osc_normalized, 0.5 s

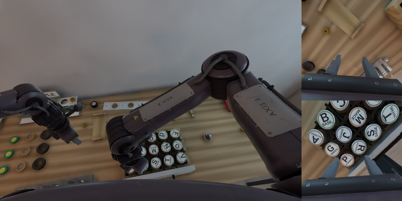R 247 69 123, 0 0 -100, -57 -82 0, 66. L 358 341 132, 0 -1 -100, -71 -70 1, 55. Base. Head 0 55. Camera 127 5 747, 57 0 -82, 0 -100 0

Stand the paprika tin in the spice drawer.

[0.156, -0.696, 0.052, 0.000, 0.000, 0.000, -0.21, 0.001, -0.003, 0.001, 0.000, 0.000, 0.000, -0.01, 0.000, 0.000, 0.000, 0.000, 0.000]
